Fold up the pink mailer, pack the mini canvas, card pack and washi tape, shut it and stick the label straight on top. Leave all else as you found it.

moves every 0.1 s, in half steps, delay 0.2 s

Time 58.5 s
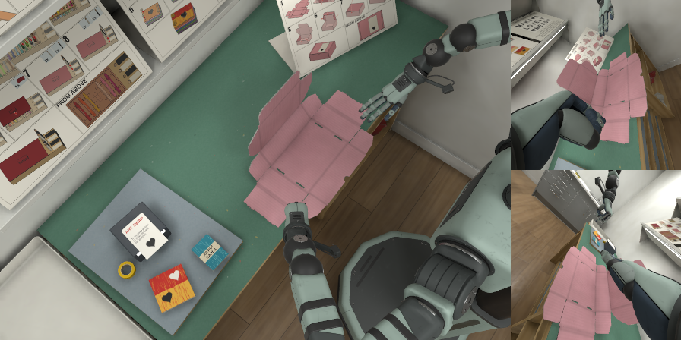C566 R584788417485599491416483448025t546587562i522621581m503629585r485621582e675718438 L518786338499599514503514401000t520461568i514459605m505463563r492466556e530717242

Rt501489508i492470522m499465520r501485513 Lt498501499i500501500
Rt495477511i492443525m500425509r503441517 Lt498501500
Rt485467508i495433514m502419478r506417490
Rt474462498i499452503m502446461r505433460
Rt479473495r504470461
Rt487484497i500493499
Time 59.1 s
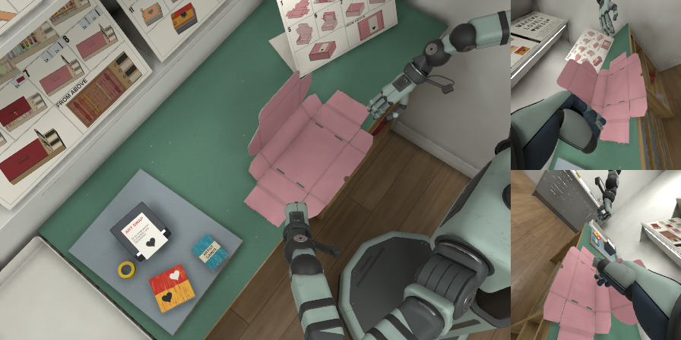C566 R584788417485599491416483448000t536561574i513558608m504545586r489548589e675718438 L518786338499599514503514401000t518463568i514460605m505464562r492466555e530717242

Rt494493498i500496499m500499494r500499494
R497500499t497496499i500496499r500500496 L504500500
R468512500t498497498i501496499 L523516515500504506500
R429526500 L543536533501510514500
R406536500500498500500 L553548544501514519500
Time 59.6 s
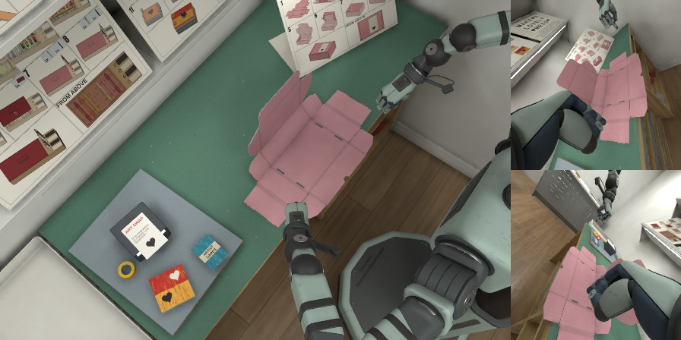C566 R583788417485598491416483448000t518538568i514542605m505537563r492533557e672716439 L518786338499599514502514401000t518463568i514460605m505464562r492466555e529716244

R400538498 L558550544501514519500
R404536497501498502500 L560548543501512519500
R406534496501498502500 L563546542503512518500
R407532498 L561546541503512518500
R405534498501498502500 L559546541503514518500
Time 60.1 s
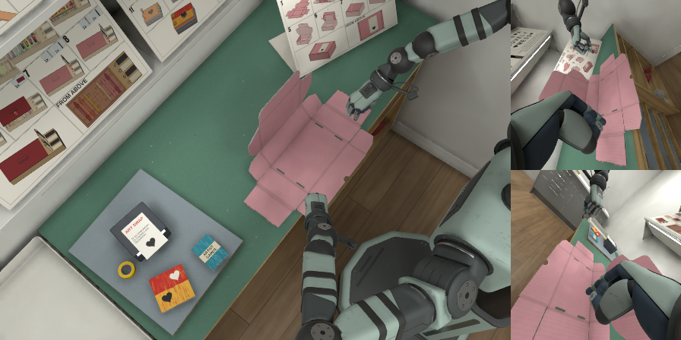C566 R559797417486599491417483447000t517537567i515540605m505536563r492533556e641716441 L531799349484598515489513401000t518463568i514460604m505464562r492466555e519713265

R411544498 L557548542501514519500
R422554498501496502500 L557548542501512519500
R450572498500494500500 L555552541502512516500
R478588500501494502500 L549556539502510516500
R497592499501496502500 L542562535501508513500
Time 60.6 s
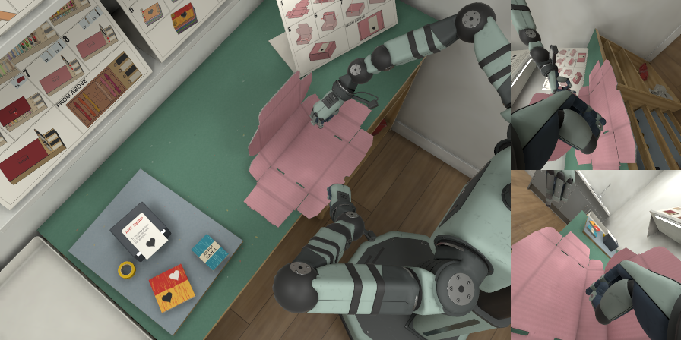C566 R536810417486599491419483444000t517537567i515540605m505536563r492533556e618727436 L545812361470594518475511404000t518463568i514460604m505464562r492466555e513725292

R502580499501496502500e481572490 L532566533502506510500e505582558
R502558499 L517572528502504506500e509580535
R502540499 L506574521e512574525
R501518497 L502548512
L501522504
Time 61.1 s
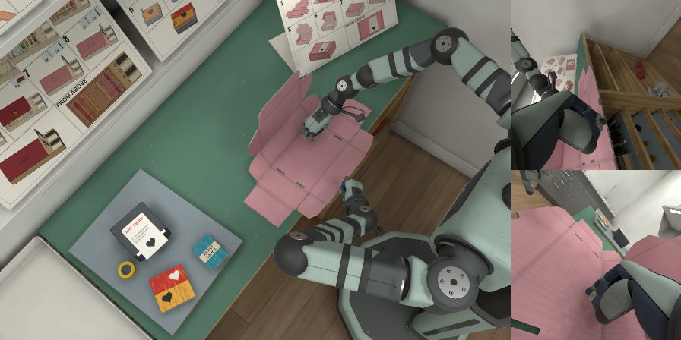C566 R534829417486598490421482441000t517537567i515539604m505536563r492533556e614741434 L553829370462590520469509405000t518463568i514460604m505464562r492466555e515744306

R505518502i499503501 L498504501
Ri499504501
hold
Ri499504501
Ri499503501
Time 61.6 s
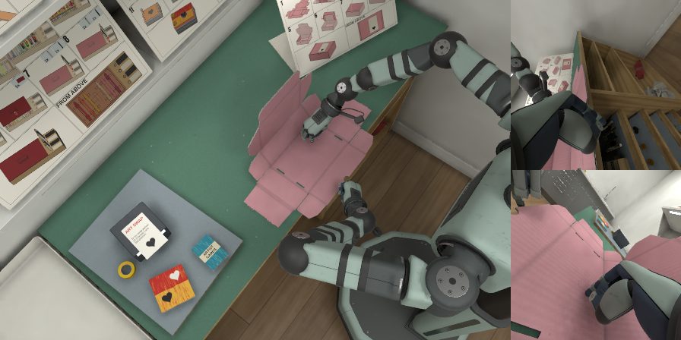C566 R534829417485598490421482441000t517537567i515537603m505536563r492533556e614742433 L553834370462590521469509405000t518463568i514460604m505464562r492466555e515747307

Ri499504501 L498500501
Ri499505502 L497500503
Ri499506502
hold
Ri498507502
hold
Ri498508502 L493500503
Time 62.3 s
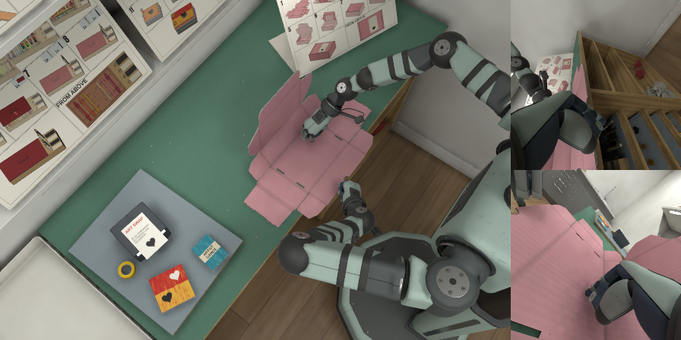C566 R534829417485598490421482441000t517536568i515537603m505536563r492533556e613742433 L552834371462590521469509405000t518463568i514460604m505464562r492466555e515747307

L482498509500502500500
Ri498509503 L477488513
R505516502 L482470509
Ri498510503 L488458507
Ri498510503 L487454510i500499501
Ri498510502 L484456513i499497501
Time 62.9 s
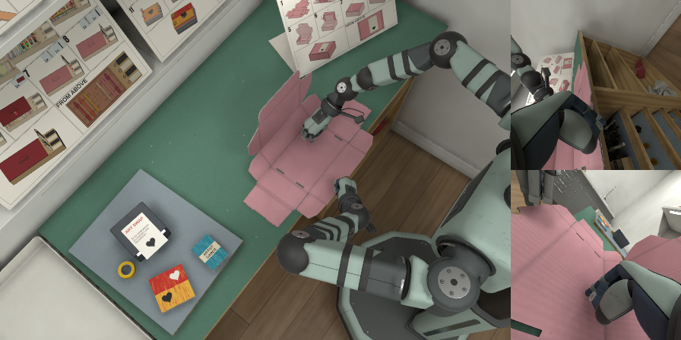C566 R534829417485598490421482441000t517537568i515539604m505537563r492533556e614742433 L549830373463590521468509406000t518463568i515462604m505464562r492466555e514740306

L479458519
L475460525499500498500i499497501e500460496
L470464527498500494500i499495502
Ri498508502 L466470528496502489500
L461478532495502481500
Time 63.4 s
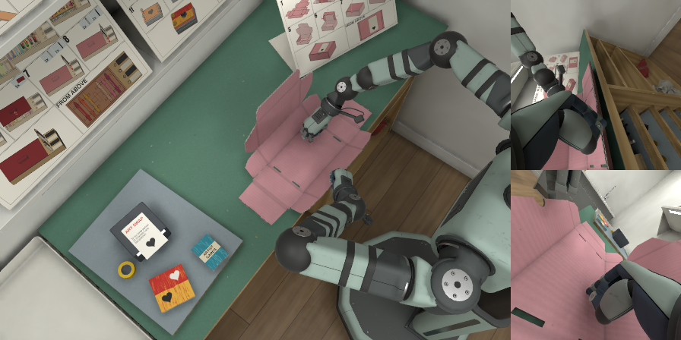C566 R534829417484598490421481442000t517537567i514542605m505536563r492533556e614742434 L544820377464591521468509406000t518463568i515465603m505464562r492466555e514730305

Ri498507501 L457486534492502475500i499493503
Ri499505501 L453494533490502474500i499492503
Ri499506501 L455502533490502474500i499492502
Ri499504501 L455510533491502471500i498493502
L458518529492502473500i498492502
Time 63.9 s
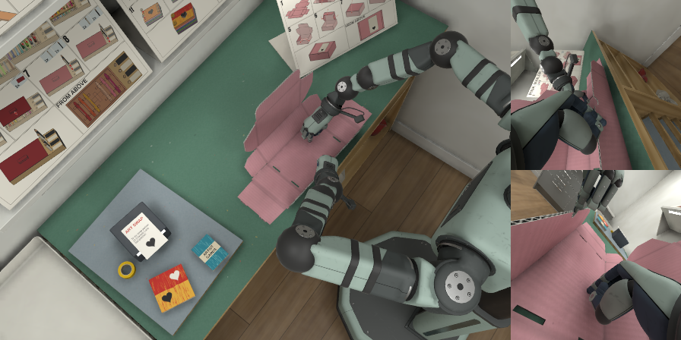C566 R534829417484598490421481442000t517537567i514544605m505537563r492533556e614742434 L535816384482597515468508406000t518463568i515461604m505464562r492466555e515725305

Ri499503501 L463524525491502478500i498491503
L475522518493502483500
Ri499503501 L487516510i498492502
Ri499502501
L498506501500498500500i499493502
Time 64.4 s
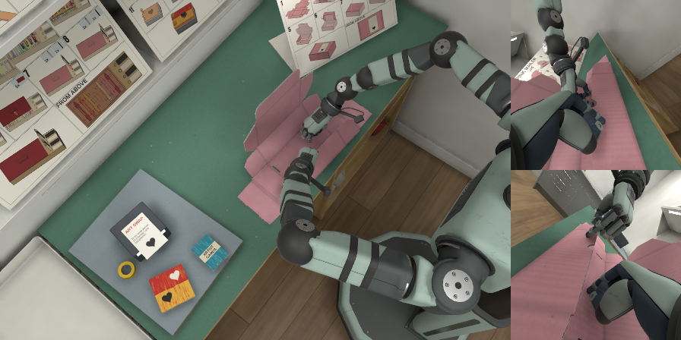C566 R533829417484598490421481442000t517537567i514543605m505536563r492533556e614742434 L527820390502600508468509406000t518463568i514458605m505464562r492466555e515730309

Li498492502
Li499493502
Ri500501500 L507498495503500507500i499496501
Ri500501500 L527484481508498521500e496482478
R509518496 L545478467512496530500e495474472
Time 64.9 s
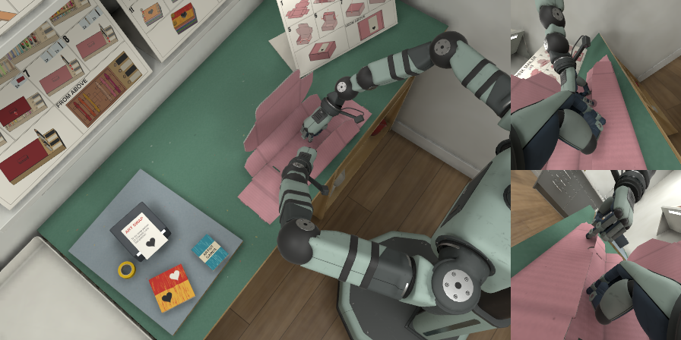C566 R533829417484598490421481442000t517537567i514542605m505536563r492533556e614742434 L527820390502600508468509406000t518463568i514459605m505464562r492466555e515729309

Ri499504501 L551482459512496536500e498478477
Ri499505501 L551492459512496536500i499497501e498492488
Ri499500500 L550502457512494530500i500498500
Ri500499500 L535498456508490516500i500501500
Ri500498500 L510486460502484495500i500503499
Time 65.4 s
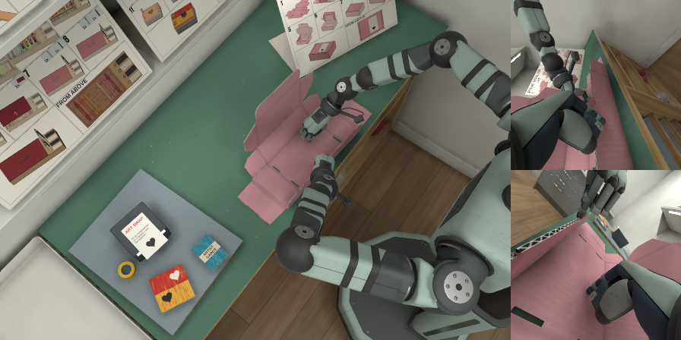C566 R534829417484598490421481442000t517537567i514543605m505536563r492533556e614742434 L538816381474595518469509405000t518463568i514457605m505464562r492466555e514726303

L491472465499480477500
Ri500499499 L482468466498478468500
Ri500499499 L478470466498478468500i500501500
Ri500498499 L471474469501478470500
Ri500499500 L458480474504476471500
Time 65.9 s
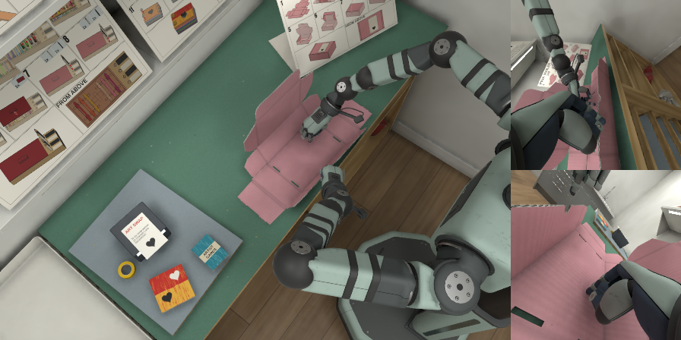C566 R533829417484598490421481442000t517537567i514541605m505536563r492533556e614742434 L539811372483597516486514402000t518463568i514459605m505464562r492466555e513723291

Ri500498500 L444488477504474473500
Ri500498499 L436492478505474474500
Ri500497499 L432494479507474474500
L429494478508472476500e506520450
L429496478508472476500e507520457
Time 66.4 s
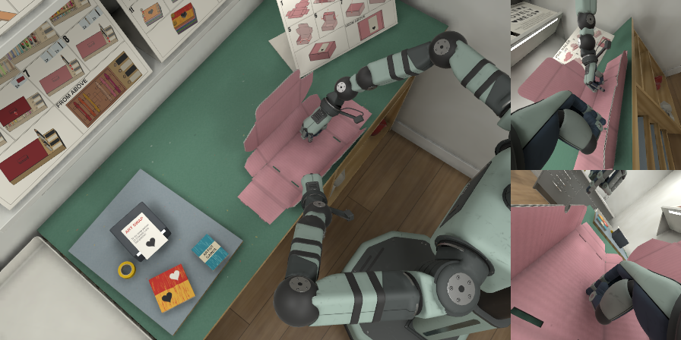C566 R533829417484598490421481442000t517537567i514541605m505536563r492533556e614742434 L526807365504598519512518402000t518463568i514460605m505464562r492466555e514724274

Ri500497498 L433498481508474476500e506518466
L434500485510474475500e504520477
L436506495512476476500e500526489
Ri501496499 L438514507518478476500
Ri501495498 L441524519524480478500
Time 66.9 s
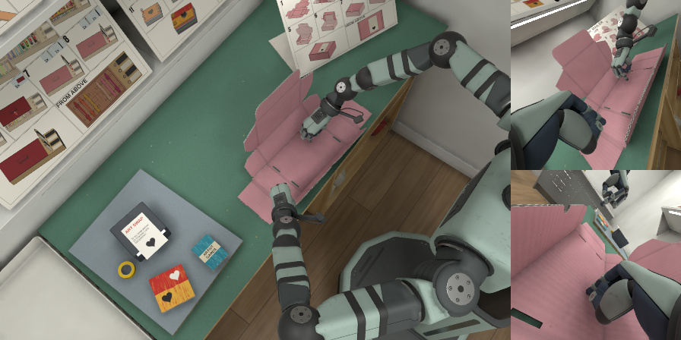C566 R533829417484598490421481442000t517537567i514541604m505536563r492533556e614742433 L508807360521593530539520410000t518463568i514460605m505464562r492466555e515729265

Ri501494498 L444530528527482481500
Ri501493497 L449534535530484482500
Ri501492497 L452534536530484482500
L460530529525486486500
Ri502492496 L481514516514492492500
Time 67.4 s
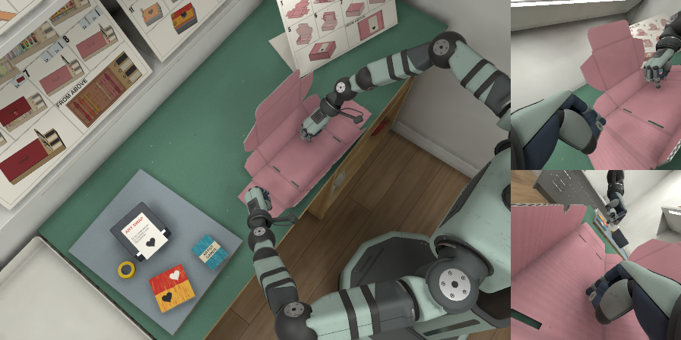C566 R533829417484598490421481442000t517537567i515540604m505536563r492533556e614742433 L493814366531579553557529423000t518463568i514460605m505464562r492466555e513743273

hold
Ri501494497
Ri500495498
hold
Ri500497498
